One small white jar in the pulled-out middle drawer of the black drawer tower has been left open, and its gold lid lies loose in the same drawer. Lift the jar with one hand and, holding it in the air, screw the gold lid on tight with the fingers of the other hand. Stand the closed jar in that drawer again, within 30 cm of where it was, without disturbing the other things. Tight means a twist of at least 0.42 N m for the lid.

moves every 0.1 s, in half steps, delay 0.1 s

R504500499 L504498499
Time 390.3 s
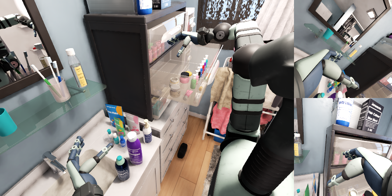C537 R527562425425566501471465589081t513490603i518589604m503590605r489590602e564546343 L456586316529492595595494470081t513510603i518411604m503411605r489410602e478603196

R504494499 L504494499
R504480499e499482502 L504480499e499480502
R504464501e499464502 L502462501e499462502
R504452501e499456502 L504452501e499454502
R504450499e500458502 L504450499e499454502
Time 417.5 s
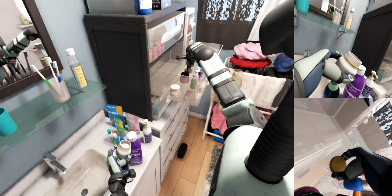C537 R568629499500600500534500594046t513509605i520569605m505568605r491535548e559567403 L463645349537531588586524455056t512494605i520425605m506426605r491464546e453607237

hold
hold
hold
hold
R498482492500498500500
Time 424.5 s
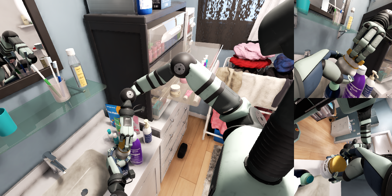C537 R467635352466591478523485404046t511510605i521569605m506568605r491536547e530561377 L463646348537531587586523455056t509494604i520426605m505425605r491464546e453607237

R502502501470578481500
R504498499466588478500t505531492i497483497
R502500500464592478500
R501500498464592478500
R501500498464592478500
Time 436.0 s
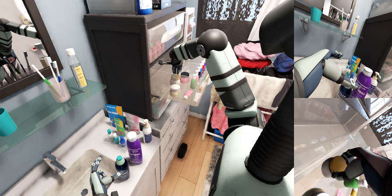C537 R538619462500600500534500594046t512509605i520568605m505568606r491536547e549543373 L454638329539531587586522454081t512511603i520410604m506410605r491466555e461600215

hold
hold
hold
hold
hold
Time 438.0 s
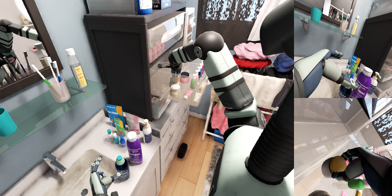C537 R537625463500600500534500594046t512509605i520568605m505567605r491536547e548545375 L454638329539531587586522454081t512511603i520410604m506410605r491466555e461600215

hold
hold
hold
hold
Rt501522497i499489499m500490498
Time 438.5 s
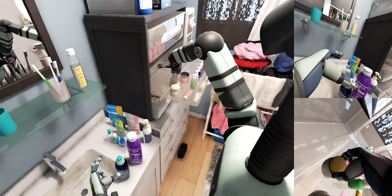C537 R537625463500600500535500594046t512509605i520568605m505567605r491536547e548545375 L454638329539531587586522454081t512511603i520411604m506410605r491466555e461600215

Rt500505500i500497500m500497500
Rt500499500i500501500m500501500
hold
Rt499500500i500501500m500501500
Ri500501500m500501500
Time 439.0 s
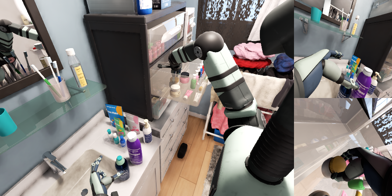C537 R537625463500600500535500594050t513506605i520570605m505569605r491536547e548545375 L454638329539531587586522454081t512511603i520411604m506410605r491466555e461600215

Rt500497500i500504500m500504500
Rt500494499i500508500m500508500r500499503
R504494499t501492499i500510500m500510500r500498505
R505484497t500492500i500510500m501510500r500498506
R507470494r500499505
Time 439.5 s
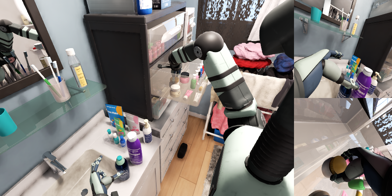C537 R537625463500600500534500594063t512501604i520577605m505576606r491535549e548545375 L454638329539531587586522454081t512511603i520410604m506410605r491466555e461600215

R510458491502500501500r500499504
R517446485507500502500i500499500
R526440479511500501500i500499500
R534436471513500503500r500500501
R541436465516500504500
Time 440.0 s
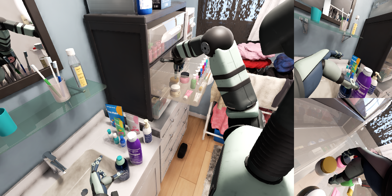C537 R540613460499600505534496594074t512496605i520582605m506582605r491533555e552540368 L454638329539531587586522454081t512511603i520410604m506410605r491466555e461600215

R544436462518500506500e522474433
R545436464517500504500e509482428
R537442468516500504500e507488436
R530452472513500503500e514490449
R524466480509500502500e512494466
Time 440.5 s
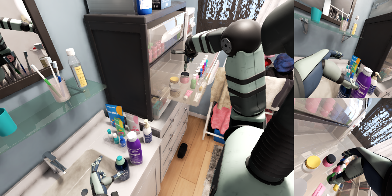C537 R551595451494598521535482592074t512496605i520582605m506583605r491534555e558533349 L454638329539531587586523454081t512511603i520410604m506410605r491466555e461600215

R516480490505500503500
R509492496
hold
hold
hold
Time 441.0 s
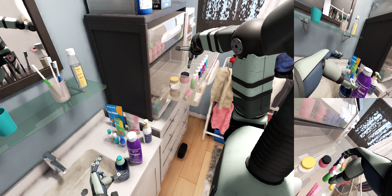C537 R554590448493597525535479591074t512496605i520582605m506583605r491534555e561532343 L454638329539531587586522454081t512511603i520410604m506410605r491466555e461600215

R504498499
hold
hold
hold
hold
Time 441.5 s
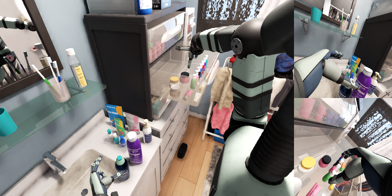C537 R554590448493597525535479591074t512496605i520582605m506583605r491534555e561532343 L454638329539531587586522454081t512511603i520410604m506410605r491466555e461600215

hold
hold
hold
hold
hold
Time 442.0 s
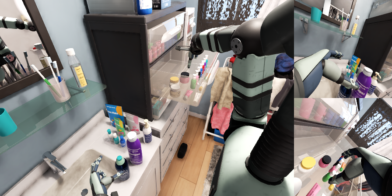C537 R554590448493597525535479591074t512496605i520582605m506583605r491534555e561532343 L454638329539531587586522454081t512511603i520411604m506410605r491466555e461600215

hold
hold
hold
hold
hold
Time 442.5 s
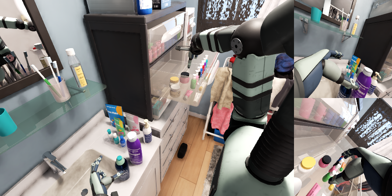C537 R554590448493597525535479591074t512496605i520582605m506583605r491534555e561532343 L454638329539531587586522454081t512511603i520411604m506410605r491466555e461600215

hold
hold
hold
hold
hold
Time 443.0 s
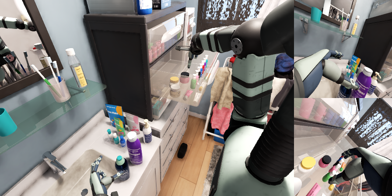C537 R554590448493597525535479591074t512496605i520582605m506583605r491534555e561532343 L454638329539531587586522454081t512511603i520410604m506410605r491466555e461600215

hold
hold
hold
hold
hold
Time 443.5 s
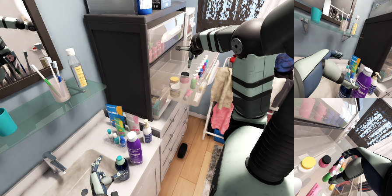C537 R554590448493597525535479591074t512496605i520582605m506583605r491534555e561532343 L454638329539531587586522454081t512511603i520410604m506410605r491466555e461600215

hold
hold
hold
hold
hold
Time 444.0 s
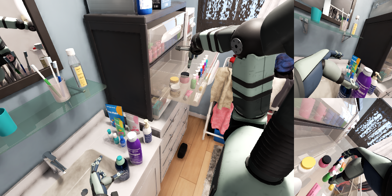C537 R554590448493597525535479591074t512496605i520582605m506583605r491534555e561532343 L454638329539531587586522454081t512511603i520410604m506410605r491466555e461600215

hold
hold
hold
hold
hold
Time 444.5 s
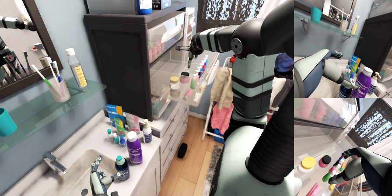C537 R554590448493597525535479591074t512496605i520582605m506583605r491534555e561532343 L454638329539531587586522454081t512511603i520410604m506410605r491466555e461600215

hold
hold
hold
hold
hold
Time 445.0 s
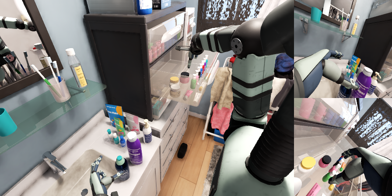C537 R554590448493597525535479591074t512496605i520582605m506583605r491534555e561532343 L454638329539531587586522454081t512511603i520411604m506410605r491466555e461600215

done
